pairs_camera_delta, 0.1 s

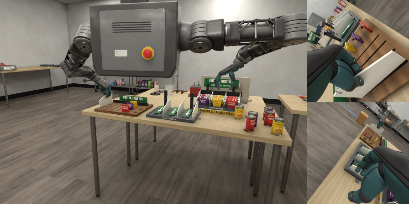R 406 -82 1160, 0 97 24, -94 -9 34, 49, tips 15 15 124, 21 79 126, 4 79 125, -13 79 122. L -362 -48 1580, 12 84 53, -92 -10 37, 0, tips 15 -40 124, 23 -53 125, 6 -53 125, -10 -40 61. Base. Camera 431, 0 -97 -24

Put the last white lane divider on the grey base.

R: position x=+0 y=+0 z=+0 grip=+1 thumb thumb_x=+0 thumb_y=+0 thumb_z=+0 index index_x=+0 index_y=+0 index_z=+0 middle middle_x=+0 middle_y=+0 middle_z=+0 ring ring_x=+0 ring_y=+0 ring_z=+0 | L: position x=-1 y=-3 z=-1 rotation rx=-0.1 ry=+0.0 rz=+0.0 thumb thumb_x=+7 thumb_y=-42 thumb_z=-26 index index_x=-5 index_y=+21 index_z=-11 middle middle_x=-2 middle_y=+22 middle_z=-14 ring ring_x=+0 ring_y=+0 ring_z=-2
